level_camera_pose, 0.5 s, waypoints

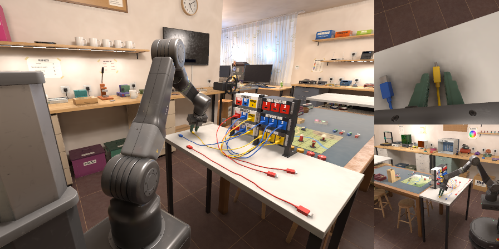R 40 367 1049, -19 87 46, 93 0 38, 23. Base. Camera 399, 0 30 95, 100 0 0
R510592512481587546593500538023 B500500500

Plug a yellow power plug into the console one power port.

R509596514481586547593500538000
